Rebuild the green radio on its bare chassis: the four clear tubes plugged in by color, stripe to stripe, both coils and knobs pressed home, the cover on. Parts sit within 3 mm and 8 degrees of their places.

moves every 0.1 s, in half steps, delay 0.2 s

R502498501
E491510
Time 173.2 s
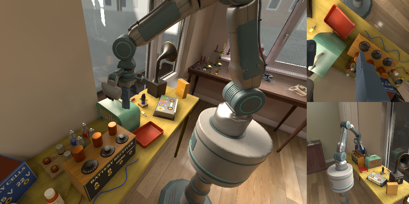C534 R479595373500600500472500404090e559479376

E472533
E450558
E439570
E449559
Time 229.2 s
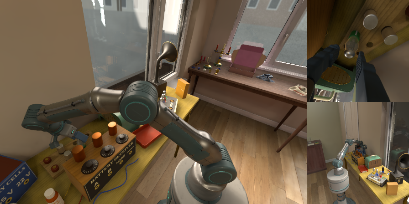C534 R413649370510589544403500523046e497560337

R504528499500498500500
R506512499
R510504498
hold
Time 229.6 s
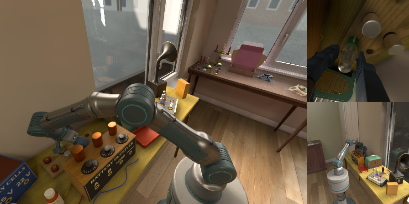C534 R413657370510589544403500523046e495562337

hold
hold
R502496502500500500460
R502496502500500500460
R502496502500500500460
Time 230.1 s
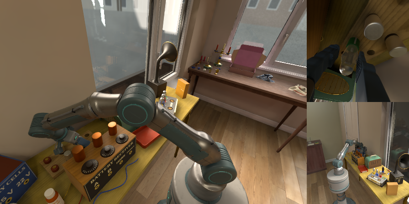C534 R414657370510589544403500522046e495562337

hold
R502498500500500500464
hold
hold
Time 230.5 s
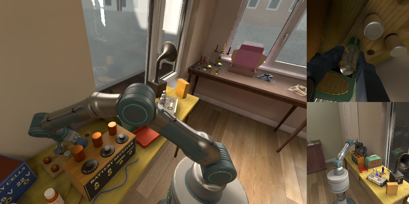C534 R414657370510589544403500522035e495562337

R504498501
hold
hold
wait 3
R505498503
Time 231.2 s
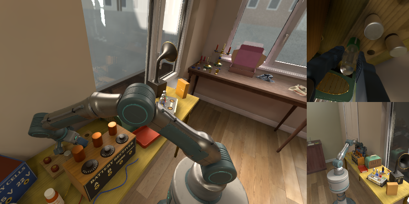C534 R414657370510589544403500522035e495562337

hold
hold
hold
R502474502
R505446505498498500500
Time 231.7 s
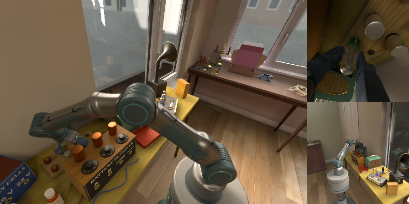C534 R414657370510589544403500522035e495562337

R519418514494492501500
R540406526489484498500
R557404540487478494500
R566408551485476492500
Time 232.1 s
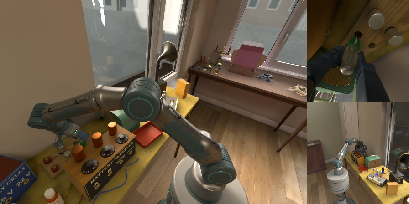C534 R416646372508590542402500518035e499557338

R573420560483474493500
R579426564482474492500
R583432567484474493500
R583436571484474494500
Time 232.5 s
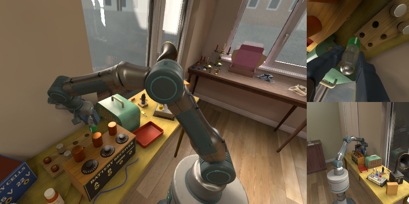C534 R429628383505594533400505500035e515543343

R584440572484472498500
R585442573486470499500
R584448575487470501500
R585456578489470503500
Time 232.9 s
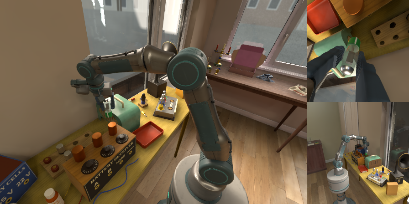C534 R446615398502597523402506479035e530535348

R583464584490470503500
R582472587492470503500
R580480591493470506500
R578488593495470506500
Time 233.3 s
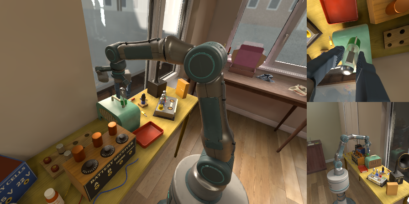C534 R463607415495599514409502458035e543530352

R577494595496468507500
R576502595498468508500
R573506595499468509500
R572512598503468510500
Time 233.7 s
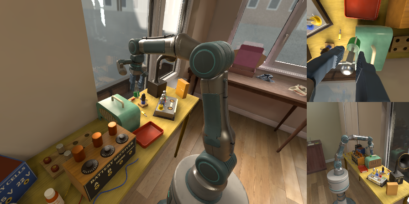C534 R479605435487599508421495439035e550529359

R569516599504468511500
R568520598506468511500
R566524598509468511500
R566526597511468512500
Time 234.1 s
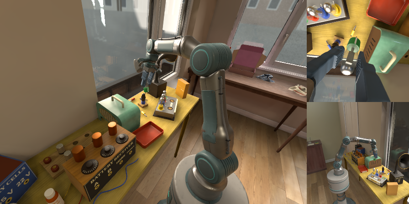C534 R493609457478597504437489423035e553532370

R567526597513470513500
R568528596515472511500
R571530595517472511500
R570534592518472511500
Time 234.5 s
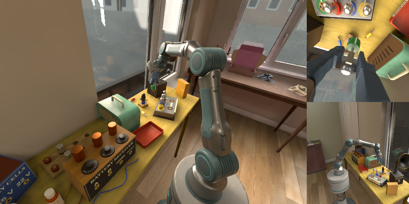C534 R507615478469595505457491410035e557539383

R574540587518474509500
R578548575516478509500
R576558544511482507500
R569566515503486505500
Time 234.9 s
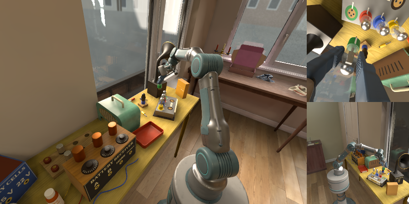C534 R522623497461592509476499403035e564547397

R550560495500492502500
R531548493498496500500
R513526494
R506508497
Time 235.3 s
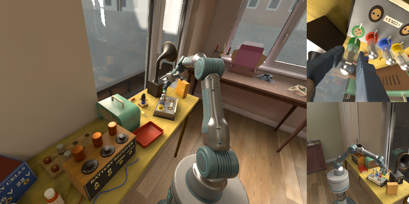C534 R534636501456590507484500401035e570553404

hold
R501496496
hold
hold
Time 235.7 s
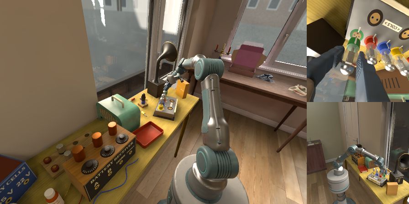C534 R535639501457590507485500401035e571554405

R501496496
R499496494
hold
hold
R501496496
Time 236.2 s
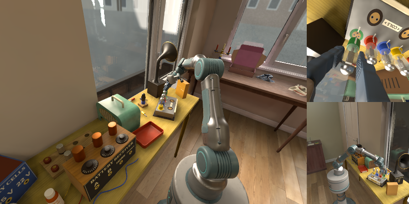C534 R535639501457590507485500401035e571554405

hold
R503498495
R504504497
R504508497
R502508498500500502500
R502508498
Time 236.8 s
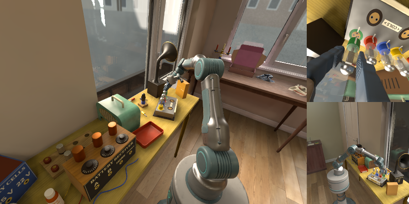C534 R535640501457590507485500401035e571554405

R504508497
R502508498
R502506498
R502508498
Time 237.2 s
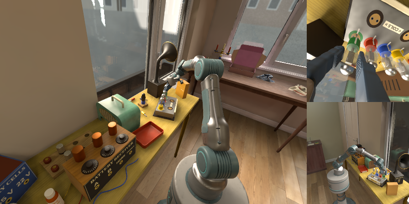C534 R535642501456590506485500401035e571555406

R502508498
R501510496
R501510496
R501510496
